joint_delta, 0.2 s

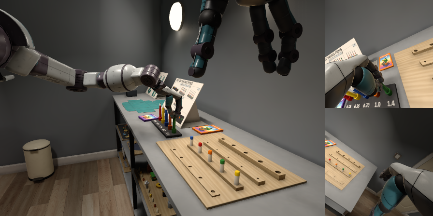R joints 42 108 -4 130 88 -61 43, 546 -408 406, 0 0 -100, 100 0 0, 119, tips 21 -14 152, 30 130 154, 6 130 155. L joints 77 56 -58 109 35 -76 62, 770 312 121, 6 2 -100, -97 -25 -6, 0, tips 21 -49 153, 34 -69 154, 9 -66 153. Torso joints 463. Base. Camera 323 -657 415, 36 90 -23, 93 -37 -2

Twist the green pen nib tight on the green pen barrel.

L500499500500500500500500t501492497i499505498m500501499 B500500500
